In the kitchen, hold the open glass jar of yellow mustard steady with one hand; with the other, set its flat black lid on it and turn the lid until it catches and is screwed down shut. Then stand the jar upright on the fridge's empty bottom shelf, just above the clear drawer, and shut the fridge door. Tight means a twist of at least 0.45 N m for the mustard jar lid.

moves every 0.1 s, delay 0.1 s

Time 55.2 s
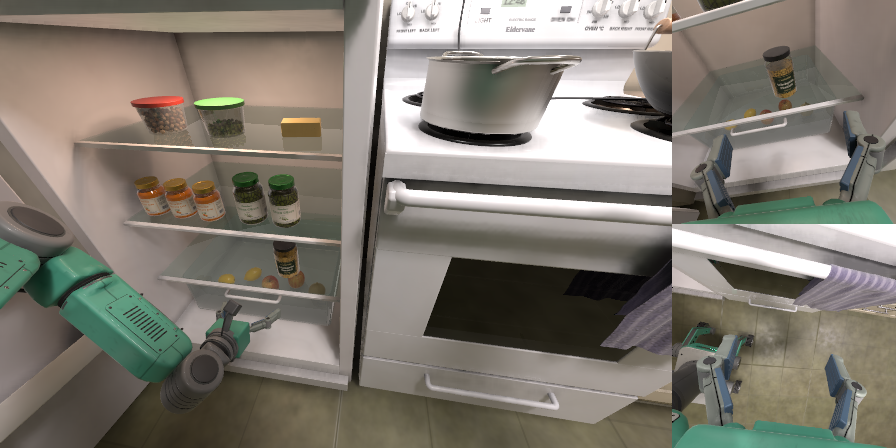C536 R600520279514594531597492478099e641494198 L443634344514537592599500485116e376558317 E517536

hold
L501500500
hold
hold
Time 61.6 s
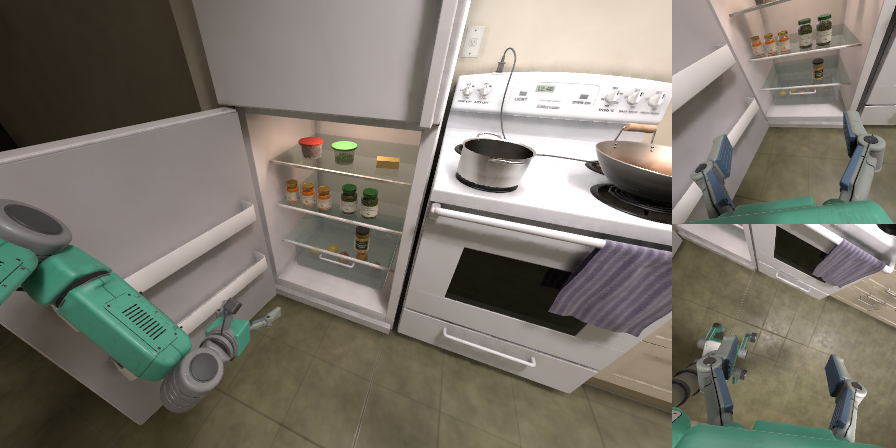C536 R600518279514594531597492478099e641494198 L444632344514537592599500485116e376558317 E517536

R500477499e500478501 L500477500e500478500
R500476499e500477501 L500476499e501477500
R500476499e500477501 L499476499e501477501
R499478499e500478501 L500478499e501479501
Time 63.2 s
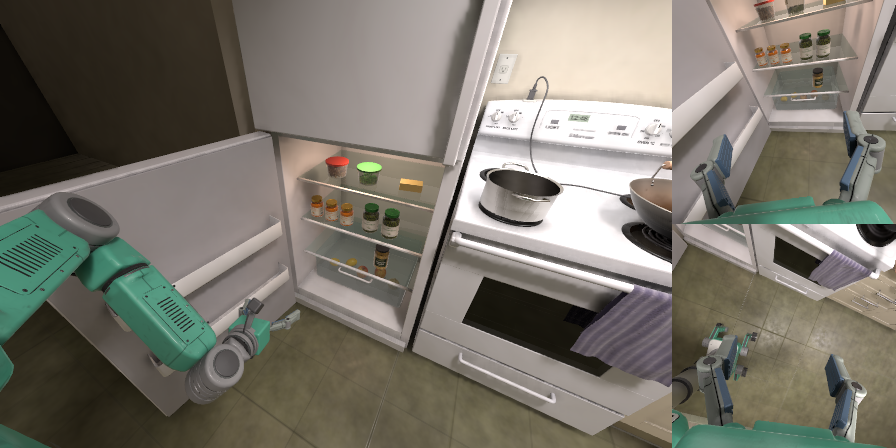C535 R606521263519594529593492464099e636494177 L461635350527537589596500471116e391559333 E526534

E585488
E554492
R499498499
hold
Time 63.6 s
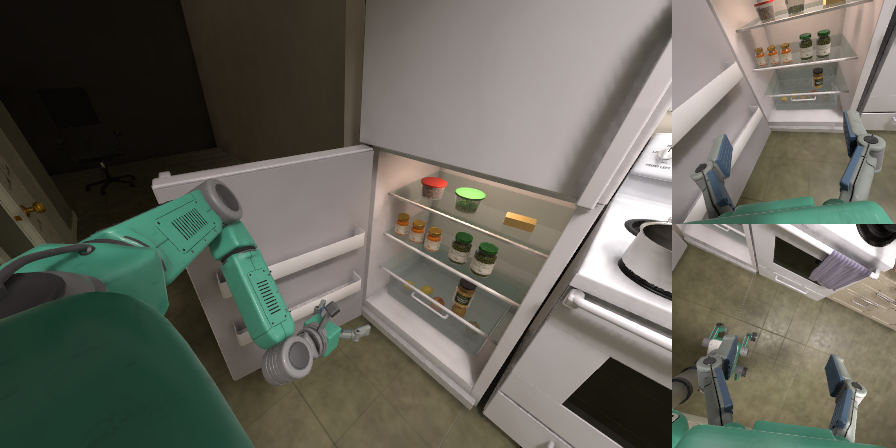C532 R613522225527594521576492435099e612496133 L504636354555537575581500441116e432560361 E545532

hold
hold
hold
hold
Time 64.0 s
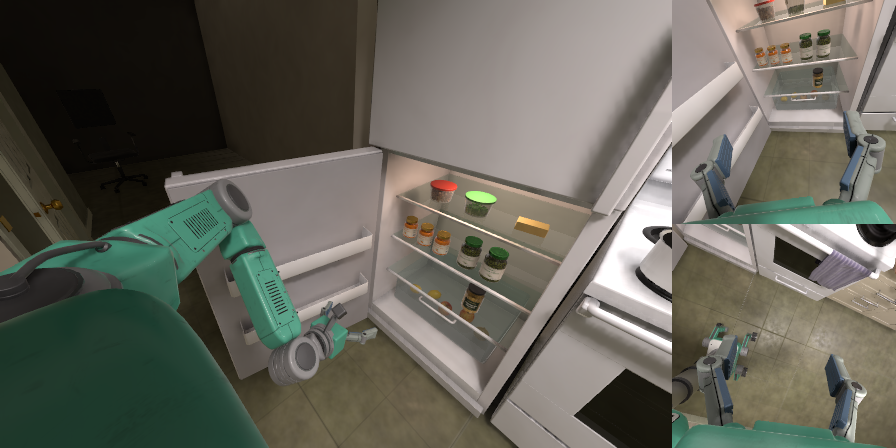C532 R612522222528594521575492434099e610496131 L506636354556537574580500439116e434560362 E546531

L495494503498499500460
L488488507496498500460
L478480515493495501460
L470474523491493502500
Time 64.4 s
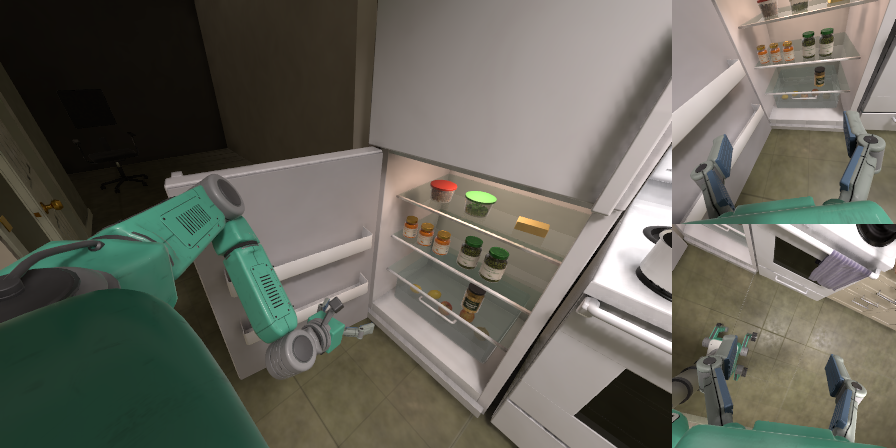C532 R612522222528594521575492434099e610496131 L502632357554541574581497442101e426555362 E546531

L463469532488491502460
L459465538487490502460
L458463540486489502460
L458462538487489502460
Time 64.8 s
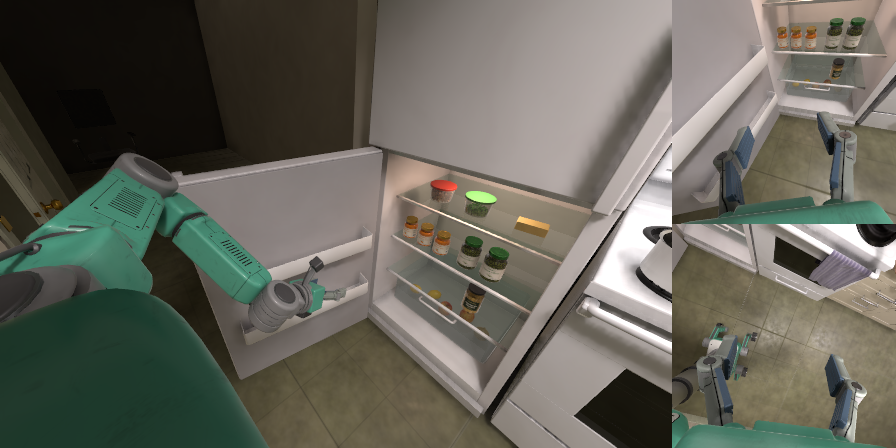C532 R612522222528594521575492434099e610496131 L488621370543554572588492453074e402545356 E546531

L457458533487489501460
L455455527488489501460
L454453520488489502464e465520458
L453452515489488504500
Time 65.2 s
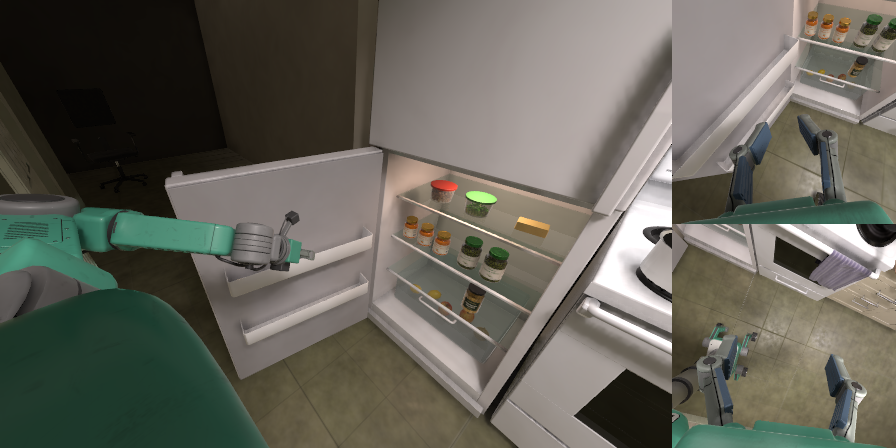C532 R613522223528594521575492434099e611496131 L472604383532567567594486469036e374552333 E546531

L452451512488487504500
L452451512488486504500
L452453516489486504500
L452454520489485505500
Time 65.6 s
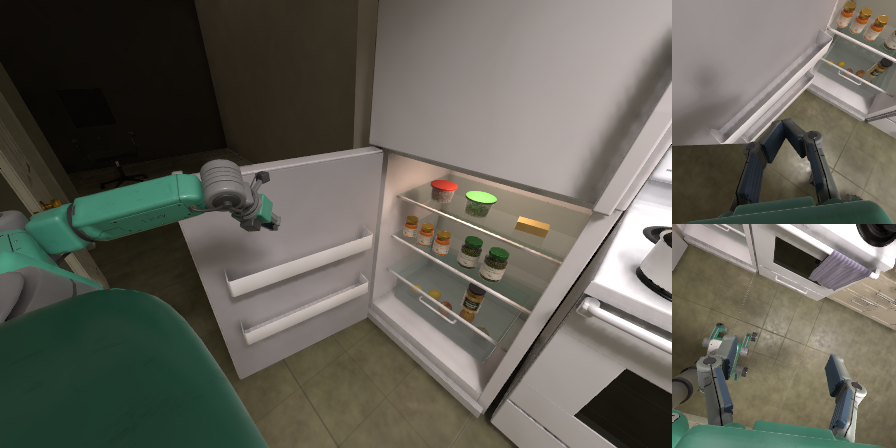C532 R613521223528594521575492434099e611496132 L450582390516580558599487491000e367557323 E546531

L453454523489485506500
L454454525490485506500
L454456528491485506500
L455459530492486506500
